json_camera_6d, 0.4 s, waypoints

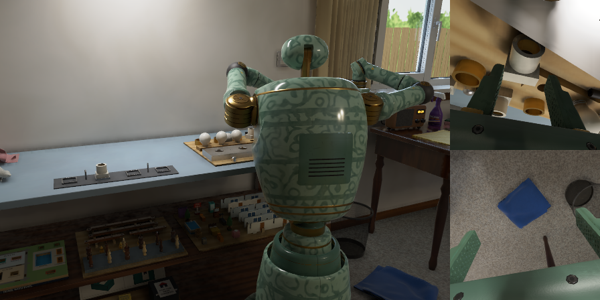R 611 -169 1827, -1 96 28, -30 -27 92, 110. L 228 -85 1899, -33 76 56, -70 20 -69, 48. Base. Camera 522, 1 -96 -28
{"right": {"position": [0.611, -0.169, 1.827], "rotation": [-0.954, 0.076, -0.292, -0.301, -0.266, 0.916], "gripper": 0.110}, "left": {"position": [0.228, -0.085, 1.899], "rotation": [0.630, 0.619, -0.468, -0.701, 0.195, -0.686], "gripper": 0.048}, "base": [0.000, 0.000, 0.000]}

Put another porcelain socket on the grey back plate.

{"right": {"position": [0.611, -0.169, 1.827], "rotation": [-0.954, 0.076, -0.292, -0.301, -0.266, 0.916], "gripper": 0.110}, "left": {"position": [0.231, -0.050, 1.912], "rotation": [0.623, 0.619, -0.479, -0.713, 0.197, -0.673], "gripper": 0.048}, "base": [0.000, 0.000, 0.000]}
